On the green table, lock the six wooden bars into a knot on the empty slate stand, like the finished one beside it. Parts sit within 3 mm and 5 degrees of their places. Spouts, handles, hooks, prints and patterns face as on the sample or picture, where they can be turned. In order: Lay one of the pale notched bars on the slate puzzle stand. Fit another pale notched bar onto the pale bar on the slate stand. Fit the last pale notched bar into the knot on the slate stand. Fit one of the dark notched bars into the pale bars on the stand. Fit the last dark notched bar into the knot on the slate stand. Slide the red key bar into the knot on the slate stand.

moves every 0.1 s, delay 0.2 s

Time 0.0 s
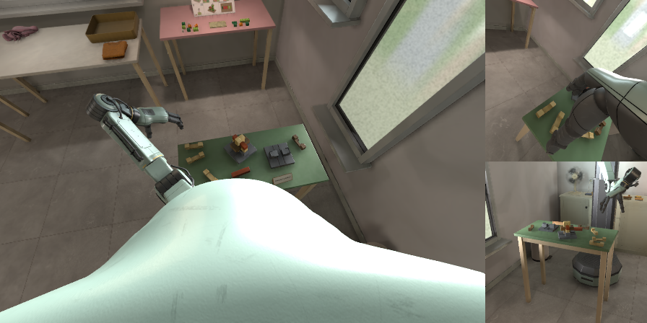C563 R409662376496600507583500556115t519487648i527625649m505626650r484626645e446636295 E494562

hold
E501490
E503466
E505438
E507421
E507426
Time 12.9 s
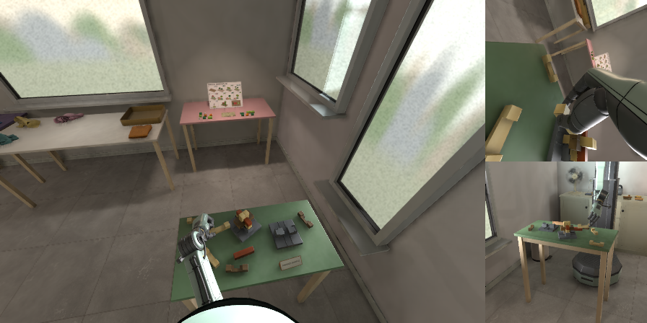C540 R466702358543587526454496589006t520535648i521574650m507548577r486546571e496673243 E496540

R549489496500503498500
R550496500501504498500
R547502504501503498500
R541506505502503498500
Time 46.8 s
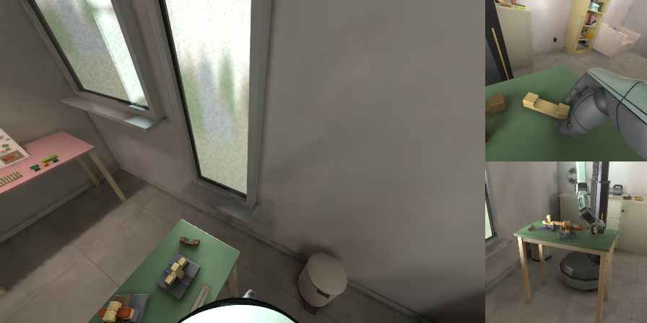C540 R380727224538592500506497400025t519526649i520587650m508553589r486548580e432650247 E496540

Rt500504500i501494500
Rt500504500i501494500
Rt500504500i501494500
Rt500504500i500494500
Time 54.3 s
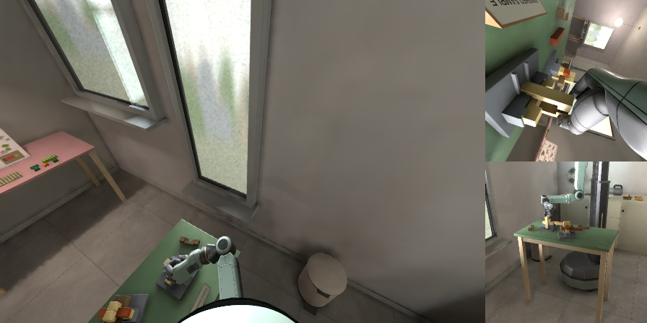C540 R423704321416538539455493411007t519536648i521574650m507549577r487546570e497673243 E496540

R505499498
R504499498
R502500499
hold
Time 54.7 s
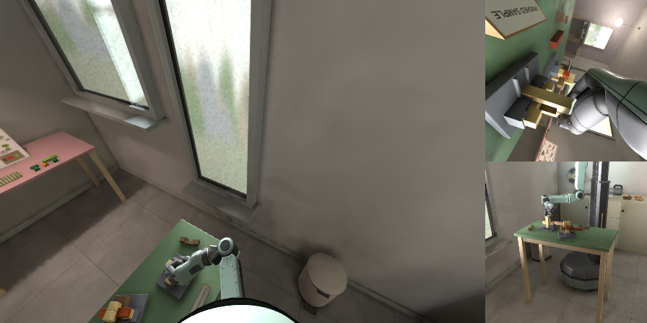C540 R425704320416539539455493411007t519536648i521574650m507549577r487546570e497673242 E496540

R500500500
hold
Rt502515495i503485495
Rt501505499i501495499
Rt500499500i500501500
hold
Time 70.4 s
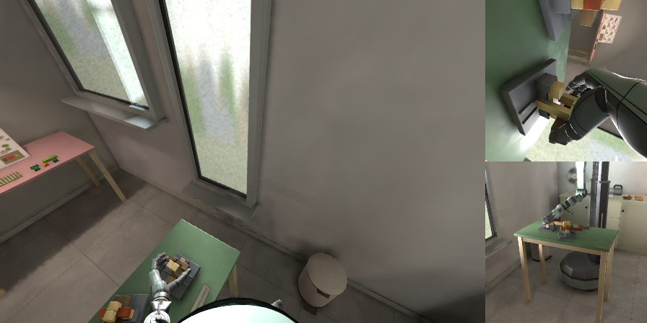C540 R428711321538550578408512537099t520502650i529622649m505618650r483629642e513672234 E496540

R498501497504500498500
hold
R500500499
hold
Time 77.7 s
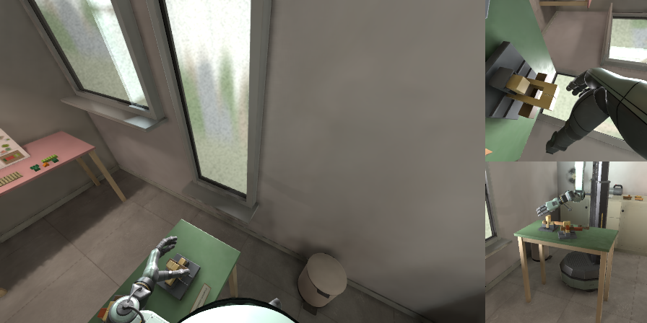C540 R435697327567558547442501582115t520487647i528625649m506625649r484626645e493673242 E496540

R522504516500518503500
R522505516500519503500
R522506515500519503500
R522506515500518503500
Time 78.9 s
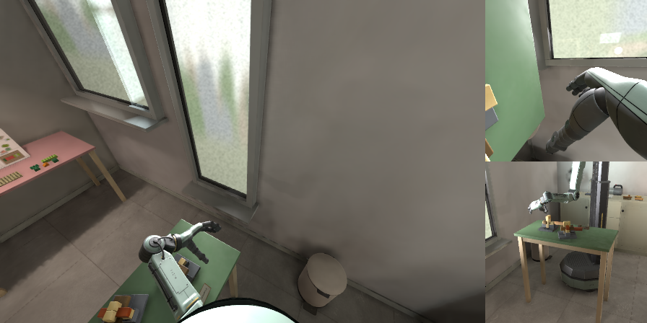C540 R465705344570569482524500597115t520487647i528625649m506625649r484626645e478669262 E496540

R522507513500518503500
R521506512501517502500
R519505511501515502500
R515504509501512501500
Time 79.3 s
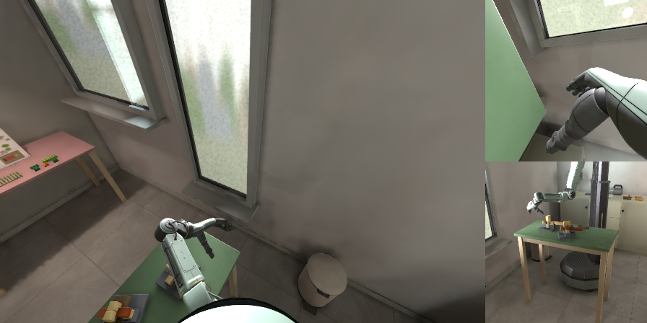C540 R475708350558572462553501585115t520487647i528625649m506625649r484626645e476666272 E496540

R510502506500508501500
R505501502
R501500500500501500500
hold
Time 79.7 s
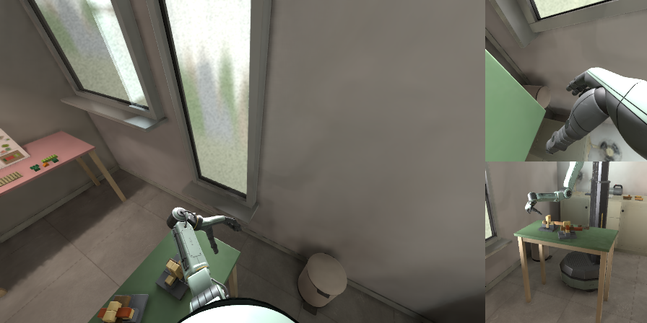C540 R480710352552573455564502577115t520487647i528625649m506625649r484626645e476663278 E496540

R500500500
hold
hold
B497500498
B491500494
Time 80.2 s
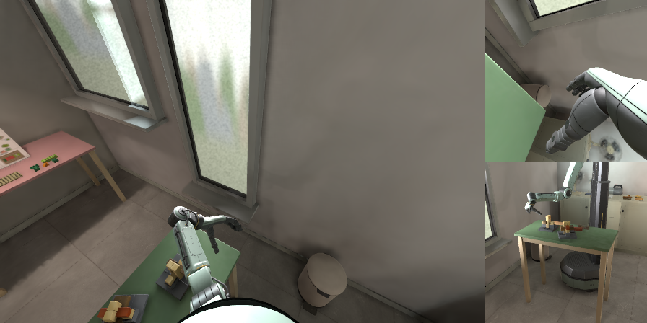C540 R480710352552573455564502577115t520487647i528625649m506625649r484626645e476663278 E496540

B483500488
B476500484
B468500480
B461501475
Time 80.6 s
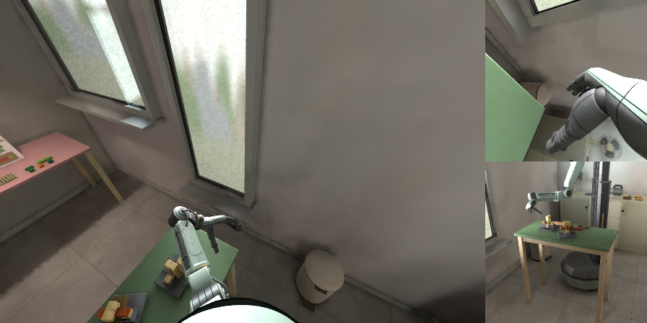C541 R480710351552573455564502577115t520487647i528625649m506625649r484626645e476663276 E496540

B455501469
R501499499 B450501466
B446501462
B443502458
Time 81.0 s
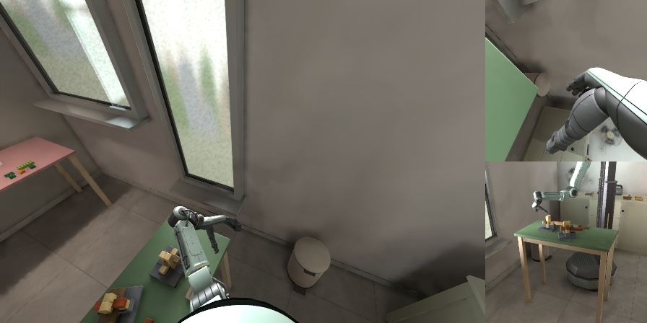C541 R480710352552573455564502577115t520487647i528625649m506625649r484626645e476663277 E496540

B440502456
B438502456
R500500500 B438503455
B439503455
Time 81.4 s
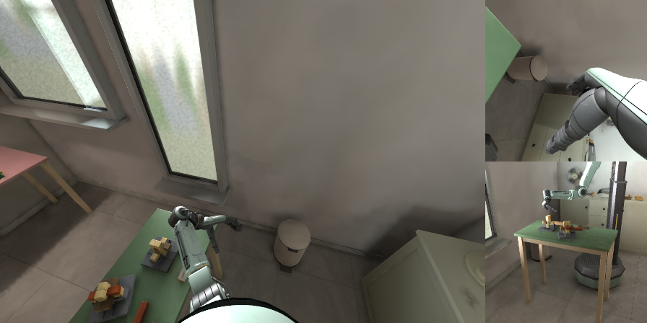C541 R480710352552573455564502577115t520487647i528625649m506625649r484626645e477663274 E496540

B441502458
B444502461
B447502461
B452502465
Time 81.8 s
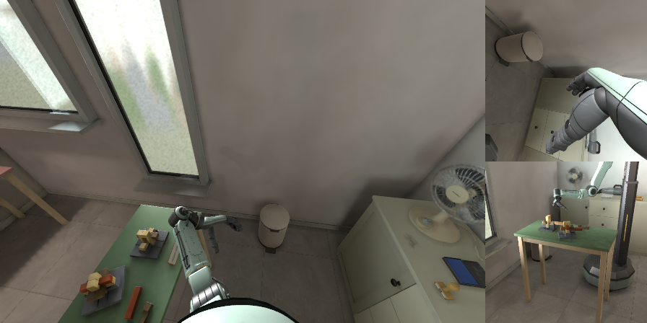C540 R480710352552573455564502577115t520487647i528625649m506625649r484626645e476663278 E496540

B458502469
B464501474
R499501501 B470501481
B478501485
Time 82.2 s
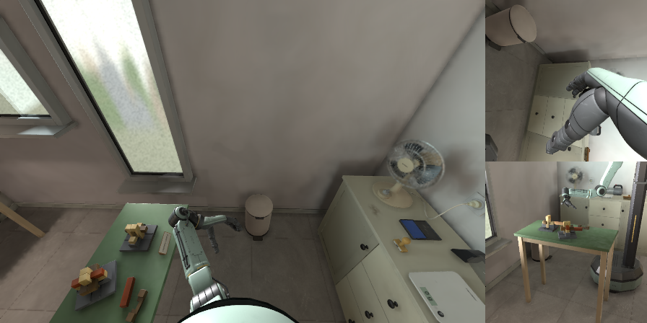C540 R480710352552573455564502577115t520487647i528625649m506625649r484626645e476664277 E496540

R499500501 B486501490
B494501495
B499501500
B501501506
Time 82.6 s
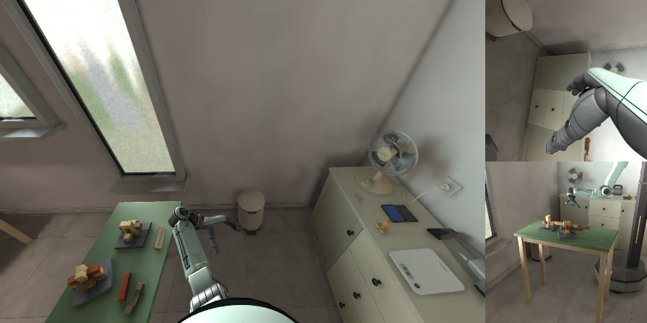C540 R480710352552573455564502577115t520487647i528625649m506625649r484626645e476663279 E496540

B500501514
B500501522
R499499498 B500501530
B500501537
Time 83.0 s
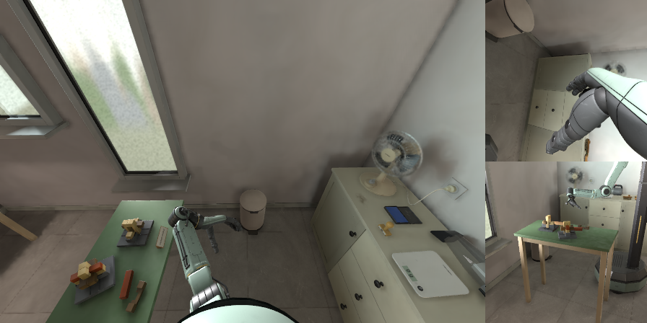C541 R480710352552573455564502577115t520487647i528625649m506625649r484626645e475663277 E496540

B500501543
B500501549
R499500500 B499501554
B499501558
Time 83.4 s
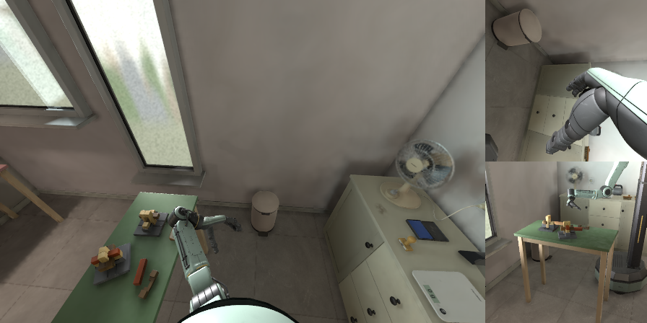C540 R480710352552573455564502577115t520487647i528625649m506625649r484626645e476663278 E496540

R500500500501499500500 B500501562
R500500500 B500501564
R500500500500500500500 B499501565
B499501566
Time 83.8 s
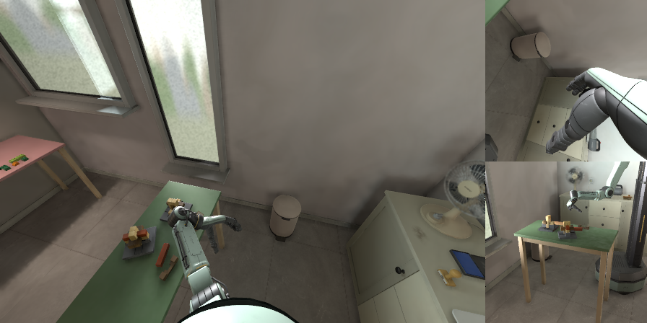C540 R479710352552573456563502577115t520487647i528625649m506625649r484626645e474664277 E496540

B500501567
B500501566
B499501564
B499501562
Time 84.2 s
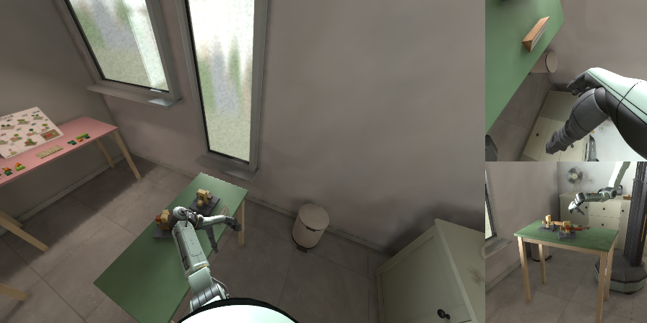C540 R479710352552573456564502577115t520487647i528625649m506625649r484626645e474664277 E496540

B499501561
B499501556
B499501551
B499501546
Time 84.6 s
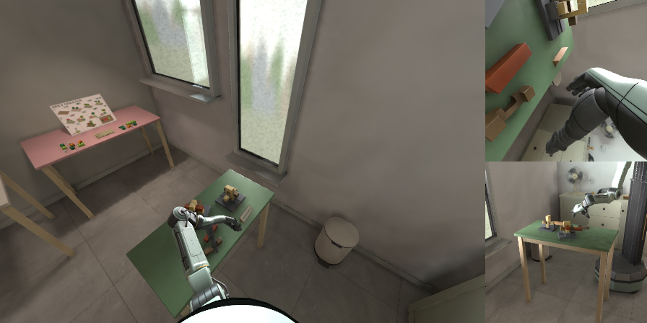C540 R479710352552573456563502577115t520487647i528625649m506625649r484626645e476664278 E496540

B499501540
B499501534
B499501527
R501500500 B499501520
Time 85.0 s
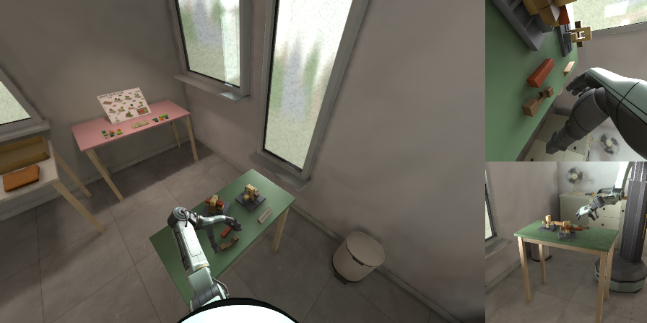C540 R479710352552573456563502577115t520487647i528625649m506625649r484626645e475664277 E496540

B499501513
R502500500
R501500500
hold
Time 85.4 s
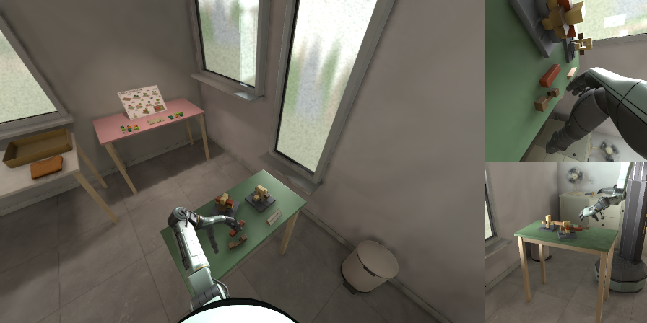C540 R480710352552573456563502577115t520487647i528625649m506625649r484626645e476664277 E496540

hold
R500500500 B500500500
hold
hold
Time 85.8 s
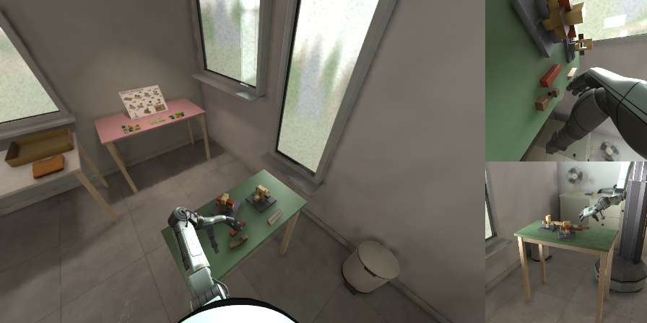C540 R480710352552573456564502577115t520487647i528625649m506625649r484626645e476664277 E496540

R504501502500503500500
R509502503501506500500
R514504506501509499500
R517507509501511499500
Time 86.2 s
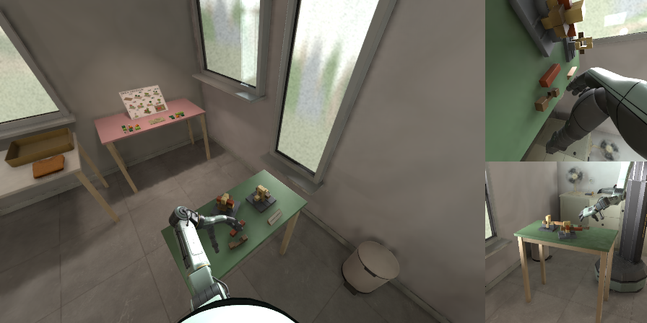C540 R482710353550573454567501574115t520487647i528625649m506625649r484626645e476663279 E496540

R517510512502513499500
R517512512502514498500
R515511510502513498500
R511509508502511498500
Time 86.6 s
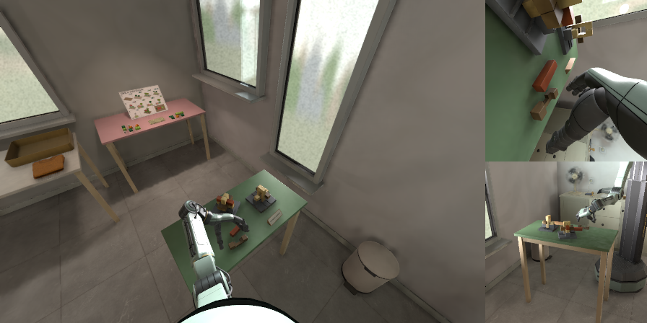C540 R489715357542573446580498560115t520487647i528625649m506625649r484626645e476658289 E496540

R507506504501509499500
R504503502501506499500
R501501500501503499500
hold
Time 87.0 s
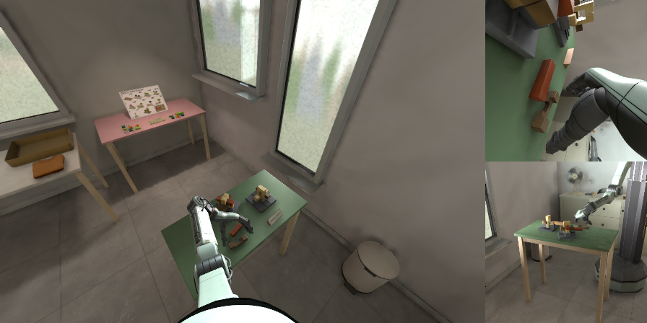C540 R492718359536573442588495548115t520487647i528625649m506625649r484626645e476653297 E496540

hold
R500500500
hold
hold
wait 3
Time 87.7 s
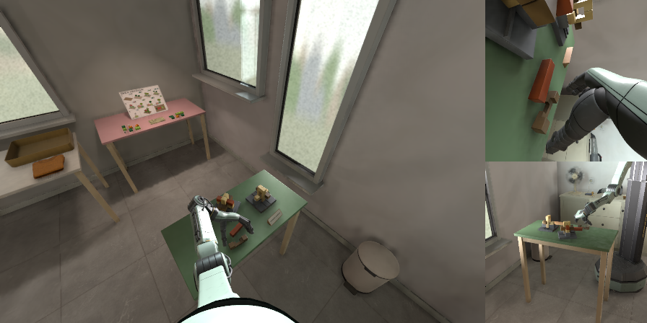C540 R492718359535573442588495547115t520487647i528625649m506625649r484626645e476653297 E496540

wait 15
R500502500
R500508500
R500514501
R499516501
R500514501
R500513500
